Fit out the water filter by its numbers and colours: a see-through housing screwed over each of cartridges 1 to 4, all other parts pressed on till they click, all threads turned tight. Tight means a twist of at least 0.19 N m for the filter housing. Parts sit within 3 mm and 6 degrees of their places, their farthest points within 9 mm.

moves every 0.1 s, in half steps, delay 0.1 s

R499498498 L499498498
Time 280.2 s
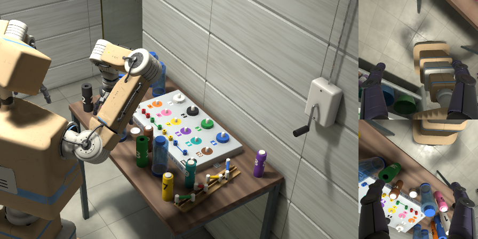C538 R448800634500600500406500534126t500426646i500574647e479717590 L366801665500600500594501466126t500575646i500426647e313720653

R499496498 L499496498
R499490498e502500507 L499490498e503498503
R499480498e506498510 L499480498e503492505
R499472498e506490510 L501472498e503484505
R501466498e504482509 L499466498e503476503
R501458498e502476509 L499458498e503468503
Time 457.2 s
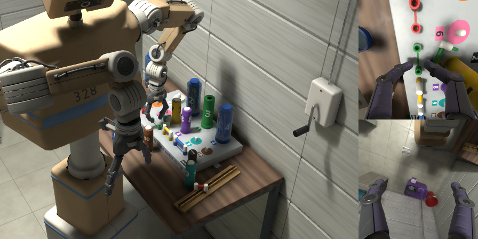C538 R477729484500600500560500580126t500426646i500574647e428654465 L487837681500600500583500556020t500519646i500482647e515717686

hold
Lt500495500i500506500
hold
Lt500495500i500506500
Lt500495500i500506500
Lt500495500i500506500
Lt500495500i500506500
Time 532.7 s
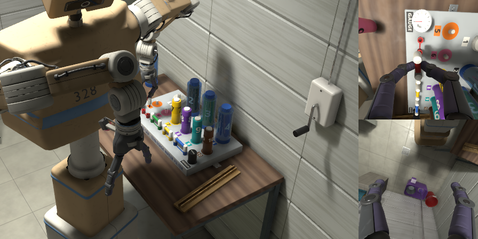C538 R477729484500600500560500580126t500426646i500574647e428654465 L476822696500600499578500562005t500511645i500489646e510707692

L495536511502512501500
L498518501
L498504499
hold
hold
L498508501501500498500
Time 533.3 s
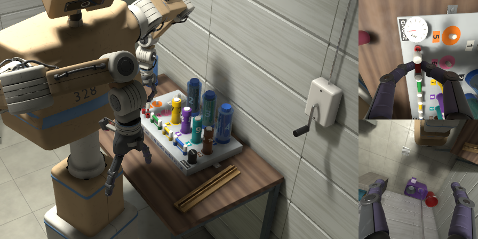C538 R477730484500600500560500580126t500426646i500574647e428654465 L475829699500600500582500557005t500511645i500489646e506713693

L497520503
L495528503e491528494
L496526501e493524494
L498520499
L498512501
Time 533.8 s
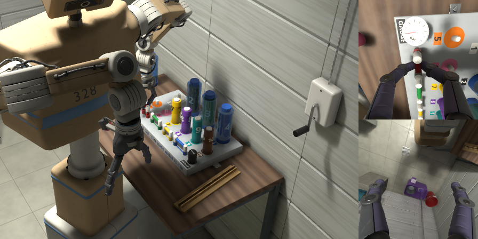C538 R477729484500600500560500580126t500426646i500574647e428654465 L475834699501600500582500557005t500511645i500489646e504718692

L498506499
hold
hold
Lt500491496i500514494
L498494499t500497499i500505498
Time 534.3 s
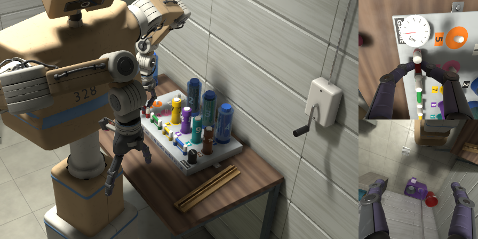C538 R477729484500600500560500580126t500426646i500574647e428654465 L475836699500600500582500557005t500511645i500489646e503719692

L498490499t500501500i500499500
L498486499t500503500i500497500
L497480497t500504500i500496500
L497476495
L499480498
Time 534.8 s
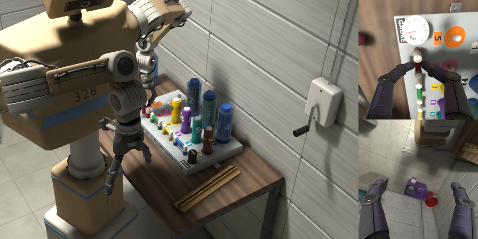C538 R477730484500600500560500580126t500426646i500574647e428654465 L475833699500600500582499557013t500515646i500485646e504717692

Lt500501500
Lt500501500
Lt500501500i500499500
Lt500496500i500505500
Li500505500
Lt500496500i500505500
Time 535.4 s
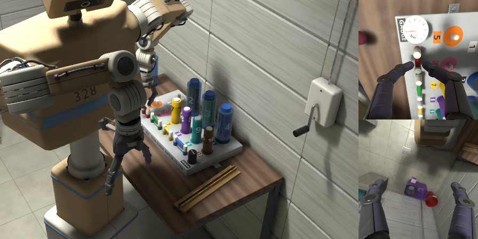C538 R477729484500600500560500580126t500426646i500574647e428654465 L475832699500600500582500557012t500514646i500485647e505716692

Lt500496500i500505500
Lt500496500i500505500
Lt500496500i500505500
Lt500496500i500505500
Lt500499500i500501500
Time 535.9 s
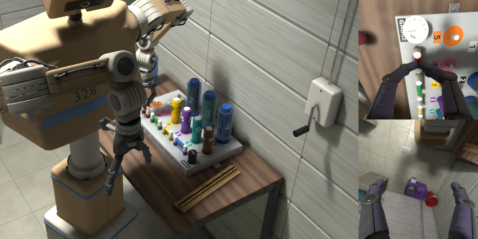C538 R477729484500600500560500580126t500426646i500574647e428654465 L475832699500600500582500557000t500508646i500493647e505716692

L498500499t500490495i500516492
L498508499t500476486i500535476
L498518499t500471481i500541468
L498524499500500500500t500478486i500532478
L499530502t500484491i500522487
L502528501t500472481i500536473
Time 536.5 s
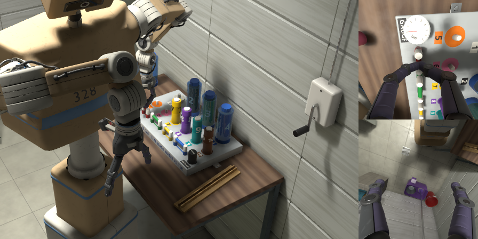C538 R477730484500600500560500580126t500426646i500574647e428654465 L475833699500600500582500557000t500507645i500497643e504717692

L503524503t500463470i500545458
L503512503t500463471i500545459
L503498503t500504502i500497505
L503496503t500504502
Li500499504
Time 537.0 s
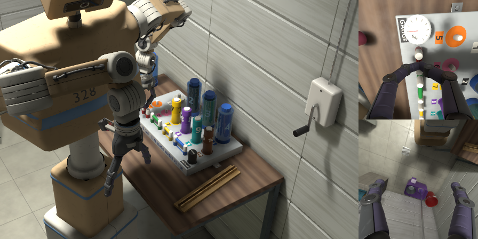C538 R477730484500600500560500580126t500426646i500574647e428654465 L475833699500600500582500557000t500507644i500496643e504717692

Lt500488495i500513494
Lt500472483i500533476
Lt500467478i500540466
L499506502t500478486i500530478
L499508502t500496497i500507495
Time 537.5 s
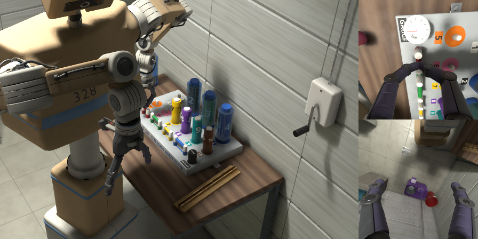C538 R477730484500600500560500580126t500426646i500574647e428654465 L475833699500600500582500557000t500507645i500497644e504717692

L501510502t500510501i500487502
L501512502t500511501i500485503
L499514502i500484504
L500516500i500483507
Li500481508
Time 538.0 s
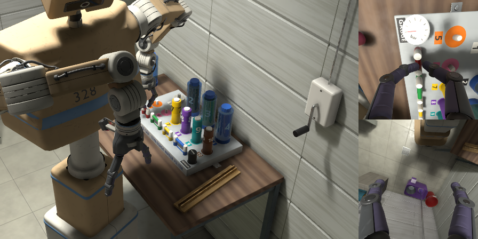C538 R477730484500600500560500580126t500426646i500574647e428654465 L475834699500600500582500557006t500517646i500494640e504717692

Li500479510
Li500476510
Lt500499500i500474511
Lt500496500i500485510
Li500491508
L498514499t500496501i500493507
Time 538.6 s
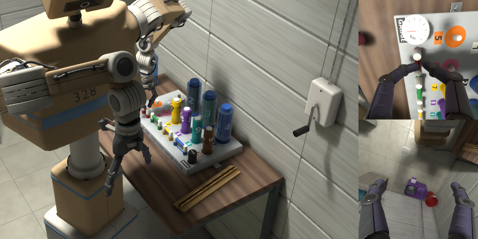C538 R477730484500600500560500580126t500426646i500574647e428654465 L475834699500600500582500557005t500516646i500494640e504717692

Lt500496500i500493506
Lt500495500i500493507
Lt500499500
hold
Lt500500499i500493507
hold
Lt500498499i500489506
Lt500493497i500495504
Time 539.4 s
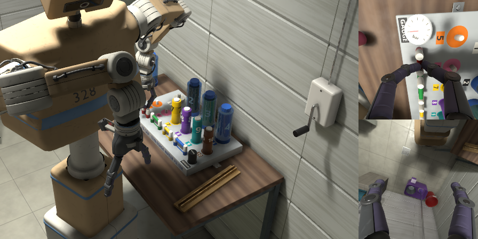C538 R477730484500600500560500580126t500426646i500574647e428654465 L474834698500600500582500557000t500514646i500498640e504718692

Lt500492497
L503512503
L503508503
L501506502
L501506502
Lt500496499i500497504
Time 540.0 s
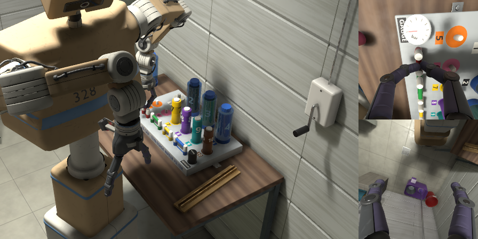C538 R477730484500600500560500580126t500426646i500574647e428654465 L475834699500600500582500557000t500511645i500496640e504718692

hold
hold
L501506502
L501504502
hold
L499504502
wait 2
L500494500t500498499i500497503
L500486500t500503500i500493504
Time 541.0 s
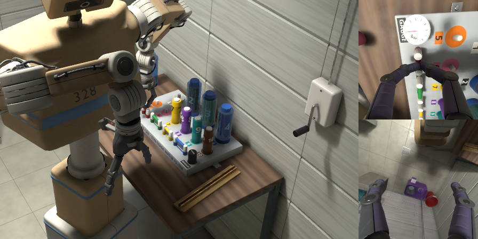C538 R477730484500600500560500580126t500426646i500574647e428654465 L475834699500600500582500557000t500509645i500495641e504717692

L498488499t500508501i500489504
Lt500510501i500489503
L496500499
L498506501
L498512499
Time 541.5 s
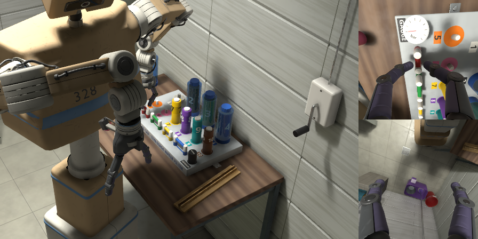C538 R477729484500600500560500580126t500426646i500574647e428654465 L475833699500600500582500557019t500519646i500483646e505716692

L498514499
L498512499
L498508501
hold
hold
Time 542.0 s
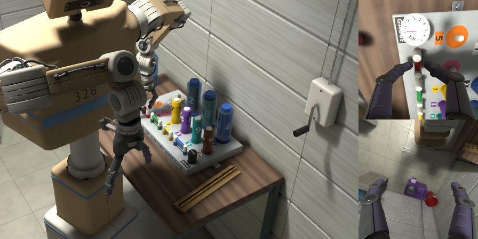C538 R477729484500600500560500580126t500426646i500574647e428654465 L475836699500600500582500557020t500519646i500482647e503719692

L498498499
hold
Lt500496500i500505500
hold
Lt500496500i500505500
Lt500496500i500505500
Lt500496500i500502500
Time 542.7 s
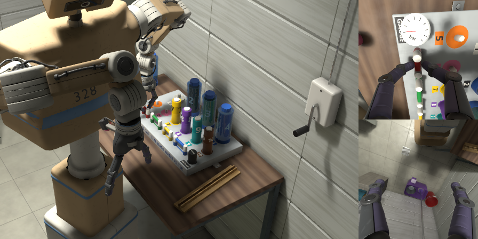C538 R477729484500600500560500580126t500426646i500574647e428654465 L475836699500600500582500557012t500515646i500486647e503719692

Lt500496500i500500499
Lt500499500i500503499
Lt500496498i500511496
Lt500491496i500518493
Lt500488494i500521490
Li500520491
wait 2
L498494499
L498490499
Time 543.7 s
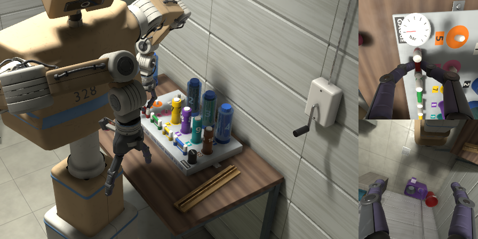C538 R477729484500600500560500580126t500426646i500574647e428654465 L475837699500600500582500557006t500511645i500488646e503719692

hold
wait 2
L498494499t500494498i500510496
L498492499t500499500i500500501
L494474498t500502500i500498500
L488454497t500504499i500496499
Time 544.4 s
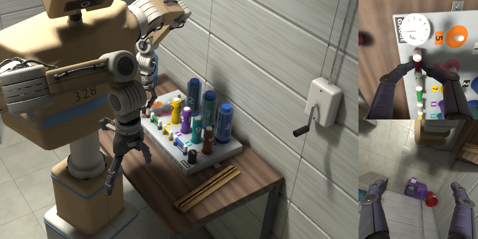C538 R477729484500600500560500580126t500426646i500574647e428654465 L475836699500600500582500557008t500512646i500486648e503718692

L470436490t500511500i500490499
L447428481498498499500t500522501i500479500
L420440474t500523501i500477500
L399458468
L387478465500498500500t500508500
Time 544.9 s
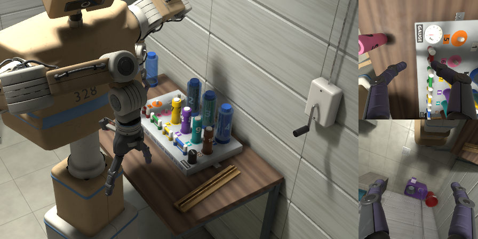C538 R477730484500600500560500580126t500426646i500574647e428654465 L463821695500600500582500557052t500535646i500466647e504712694

L390490464
L397496466
L410500471501498498500
L434504478
L458506487500498500500
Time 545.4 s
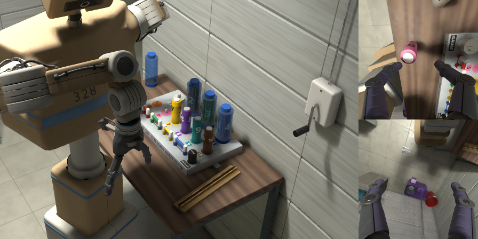C538 R477729484500600500560500580126t500426646i500574647e428654465 L438819687500600500581500559063t500540646i500461647e484721696

L479504492
hold
hold
hold
L498522499t500494500i500506500
L498544499t500488500i500512500e495528486
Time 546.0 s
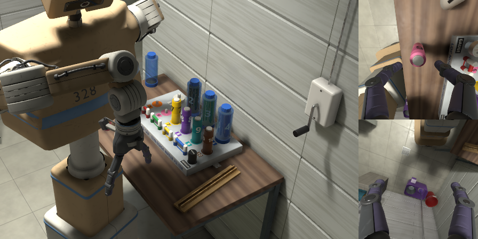C538 R477729484500600500560500580126t500426646i500574647e428654465 L434820686500600500581500559063t500540646i500461647e479723695

L498550499t500488500i500512500
L498540499t500488500i500512500
L498524499t500496499i500506499
L498512499t500487496i500518494
Lt500479491i500531487
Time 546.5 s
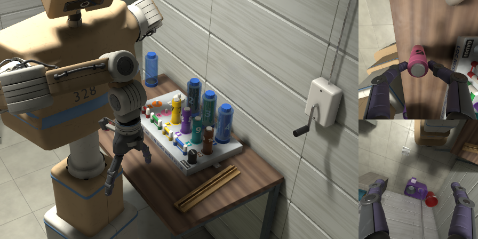C538 R477729484500600500560500580126t500426646i500574647e428654465 L434830685500600500581500559035t500526646i500474647e477728692

Lt500473489i500538482
hold
L498496499
L500482500
L504462501
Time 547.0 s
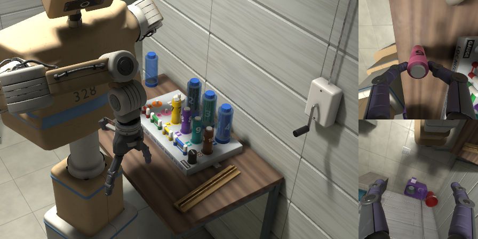C538 R477730484500600500560500580126t500426646i500574647e428654465 L434831685500600500581500559031t500524645i500476646e477729692

L515438506
L529422508
L552420516
L575428520
L588444526
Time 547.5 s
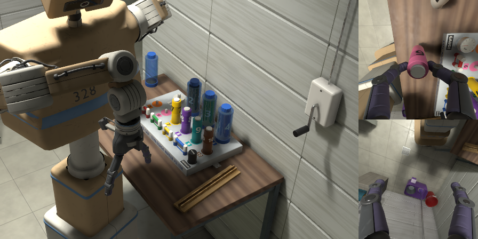C538 R477729484500600500560500580126t500426646i500574647e428654465 L443814688500600501581500559031t500524645i500476646e486719696

L594458528
L599470531
L600478529
L599486531
L603490532
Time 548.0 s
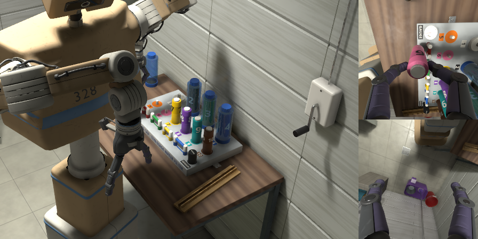C538 R477730484500600500560500580126t500426646i500574647e428654465 L468806696500600500581500559031t500524645i500476646e509704693

L603496532
L601504532
L588518528
L566530522
L540532513
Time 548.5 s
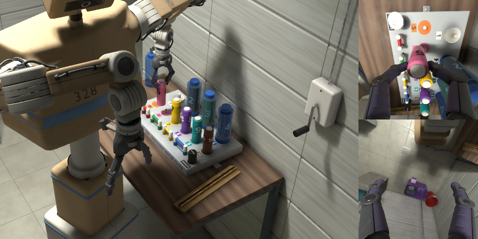C538 R478730484500600500560500580126t500426646i500574647e428654465 L493808703500600500581500559031t500524645i500476646e521694687

L519528505
L504514501
L498504499
hold
hold
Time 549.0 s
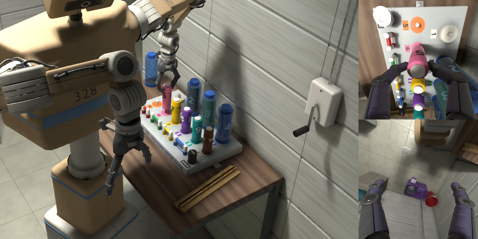C538 R477729484500600500560500580126t500426646i500574647e428654465 L497814705500600500581500559031t500524645i500476646e520696688

hold
hold
L496496499
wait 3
L496506499t500464481i500550469
L496516499t500461477i500554463
L497526497t500460476i500554461
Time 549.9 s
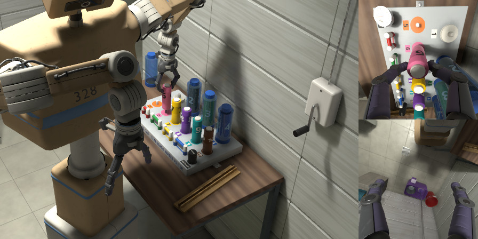C538 R477729484500600500560500580126t500426646i500574647e428654465 L497814705500600500581500559031t500524645i500476646e520696688

L498528499t500460477
L498526499i500555461
L496524499
L496522499
L497522497
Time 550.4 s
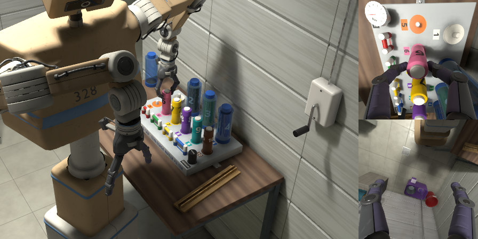C538 R477729484500600500560500580126t500426646i500574647e428654465 L497821705500600500581500559030t500522644i500475645e517701689

L497522497
L497520497
L497504497
L497490497
L497490497
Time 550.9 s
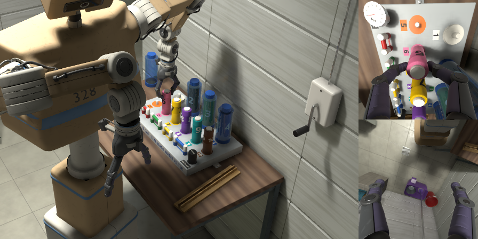C538 R477730484500600500560500580126t500426646i500574647e428654465 L497822705500600501581499559030t500523644i500476645e517702689

L497490497
hold
hold
L495494496t500468484i500545475
L497496497t500488496i500517495
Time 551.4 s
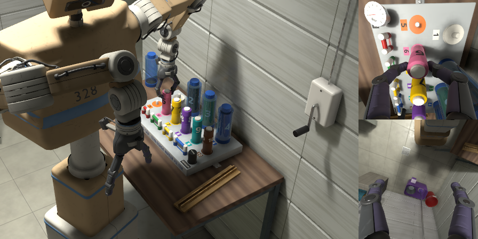C538 R477729484500600500560500580126t500426646i500574647e428654465 L497821705500600500581500559030t500523645i500476645e517701689

Lt500501500i500499500
L497492497t500503500i500497500
L496476499t500504500i500495500
L492456500t500513500i500485500
L475440508500496500500t500515500i500487501
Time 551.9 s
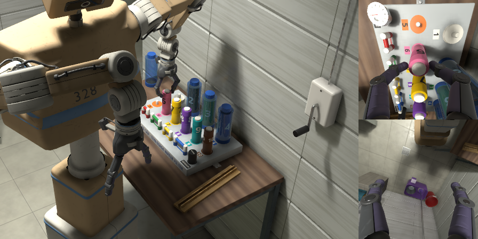C538 R477730484500600500560500580126t500426646i500574647e428654465 L497819704500600500581500559040t500529645i500472646e518700689

L457444513500492500500t500510501
L443478520498488499500t500503500
L440520521499488498500t500499500i500499500
L452536518499490498500t500499500
L468530510500494500500
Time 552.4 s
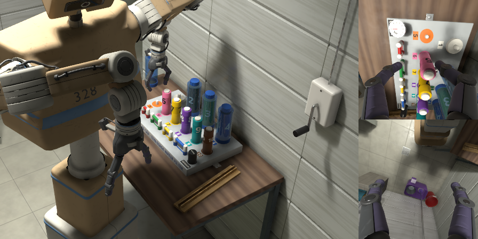C538 R477729484500600500560500580126t500426646i500574647e428654465 L486814708500600499576500565063t500541646i500460647e516700690

L487514503
L494504498502498501500
hold
hold
B499500500
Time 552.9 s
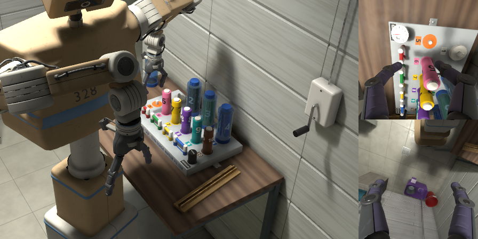C538 R477730484500600500560500580126t500426646i500574647e428654465 L483817709500600500574500567063t500540646i500460647e512704692

B493502500
B481507500
B467511500
B455515500
B445518500
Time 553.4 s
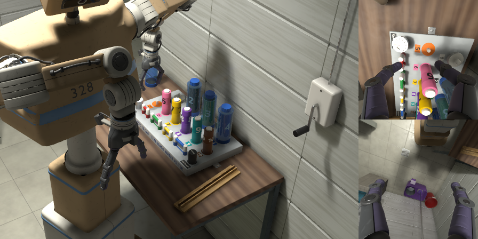C538 R472730492499600500560500580126t500426646i500574647e424654471 L478817717500600500574500567063t500540646i500460647e508704698

B441520500
B441519500
B444518500
B451516500
B462513501
